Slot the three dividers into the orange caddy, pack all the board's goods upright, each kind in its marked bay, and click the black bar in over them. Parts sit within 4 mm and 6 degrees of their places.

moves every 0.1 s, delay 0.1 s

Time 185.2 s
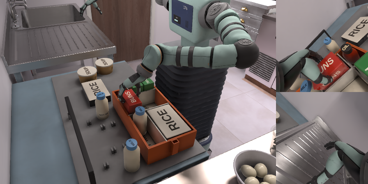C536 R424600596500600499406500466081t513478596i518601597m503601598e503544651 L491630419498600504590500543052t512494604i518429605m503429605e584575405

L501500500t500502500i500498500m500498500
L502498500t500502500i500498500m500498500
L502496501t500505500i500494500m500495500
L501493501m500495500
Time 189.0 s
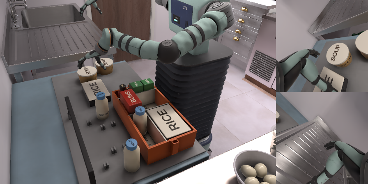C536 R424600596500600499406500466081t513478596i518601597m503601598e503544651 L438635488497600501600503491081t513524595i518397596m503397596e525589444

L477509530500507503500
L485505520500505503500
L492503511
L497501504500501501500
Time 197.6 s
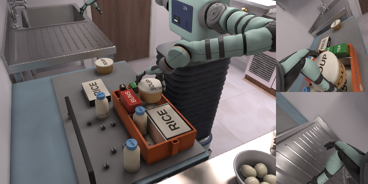C536 R424600596500600500406500466081t513478596i518601597m503601598e503544651 L513623430495600502594506466081t513513601i518403599m503404601e605560407

hold
hold
L501498500
L501500500499500501500
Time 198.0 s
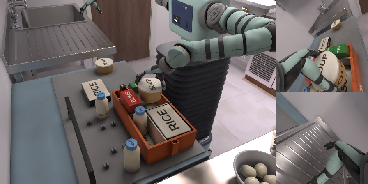C536 R424600596500600500406500466081t513478596i518601597m503601598e503544651 L513623430495600502594506466081t514513601i518403599m503403601e605560407

L501502500
L502505500499500501500
L502512500
L502518501
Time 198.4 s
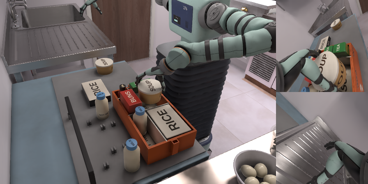C536 R424600596500600500406500466081t513478596i518601597m503601598e503544651 L513626430493600501594507466081t514513601i518403599m503403601e605562407

L501521501
L501522501
L501521500499500500500t498477504i499521506
L502521500
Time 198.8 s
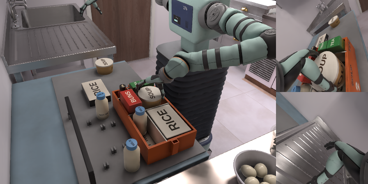C536 R424600596500600500406500466081t513478596i518601597m503601598e503544651 L513636430494600501594506466081t514513601i518403599m503403601e604569406

L501518501
L501513501
L501508500
L501504501
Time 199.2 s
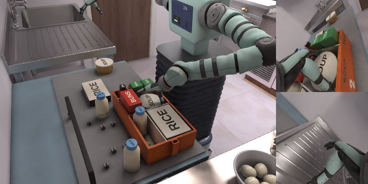C536 R424600596500600500406500466081t513478596i518601597m503601598e503544651 L513645430494600500594506466081t512514601i518404600m504404602e603574406

hold
hold
Lt501475504i499519505
L501498500
L501499500t501482504i499514504m500508501
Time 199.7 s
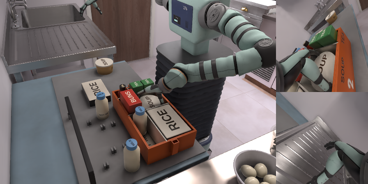C536 R424600596500600500406500466081t513478596i518601597m503601598e503544651 L513646430493600500594506466081t512514601i518404600m504404602e603575406

Lt500494502i499505502m500503501
L501499501t499501500i500499500m500499500
Lt499502499i500499499m500499499
Lt499502499i500499499m500498498
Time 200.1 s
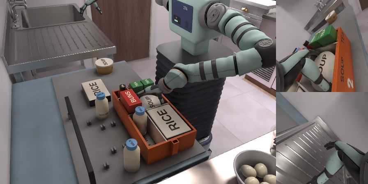C536 R424600596500600500406500466081t513478596i518601597m503601598e503544651 L513646430493600500594506466081t512517600i518402599m503402601e603575406

L501498500t498501499i500498499m500498498
L501497500t500504497i500494496m500495496
Lt503509494i500494495m500494496
L501496501t500508494i500497497
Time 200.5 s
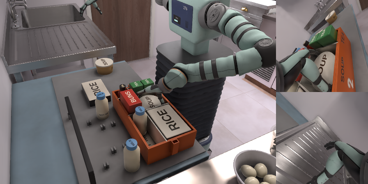C536 R424600596500600499406500466081t513478596i518601597m503601598e503544651 L513646430494600500594506466081t512521597i518397596m503398597e603574406

L501492500t501504497
L501486500
L501474501
L501462501
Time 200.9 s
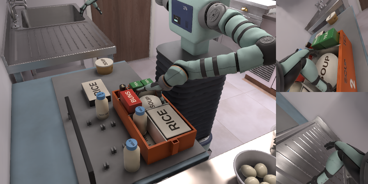C536 R424600596500600500406500466081t513478596i518601597m503601598e503544651 L513639430493600500594506466081t512525595i518396594m503396596e603570406

L501455501
L501452500
L500452500
L500452500
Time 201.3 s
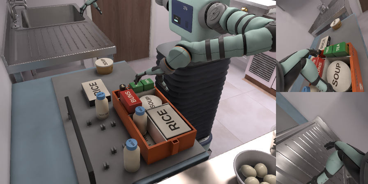C536 R424600596500600499406500466081t513478596i518601597m503601598e503544651 L513619430493600500594506466081t513525594i518396594m503396596e606558408

L501453501
L500455502
L496461507
L492469513
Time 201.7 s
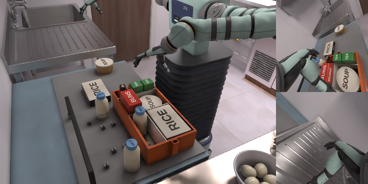C536 R424600596500600499406500466081t513478596i518601597m503601598e503544651 L512600431494600500594506466081t513525594i518396594m503396596e608551410

L486482522501501500500
L480494531
L474505540500501500500e455524489
L469513546
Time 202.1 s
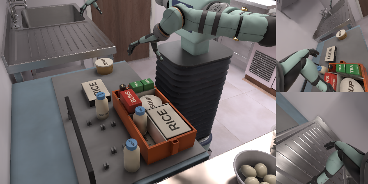C536 R424600596500600500406500466081t513478596i518601597m503601598e503544651 L503597444494600501594505465081t513525594i518396594m503396596e594559406

L467517550500502501500
L467519552501502501500
L468521551
L469522550501502501500
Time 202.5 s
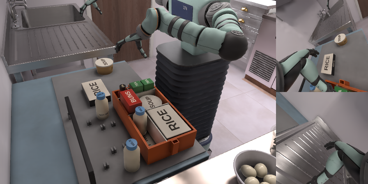C536 R424600596500600500406500466081t513478596i518601597m503601598e503544651 L488606467495600501593505463081t513525594i518396594m503396596e567571408

L469523550
L469524549500501501500
L469525548500501500500
L469527548501502500500
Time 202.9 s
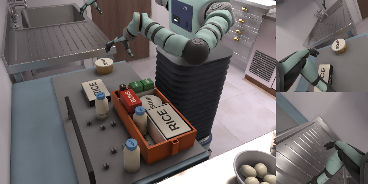C536 R424600596500600500406500466081t513478596i518601597m503601598e503544651 L474617488496600501592505461081t513525594i518396594m503396596e543581421

L469528548501502501500
L470529547
L472528545500501502500
L473526542501502502500
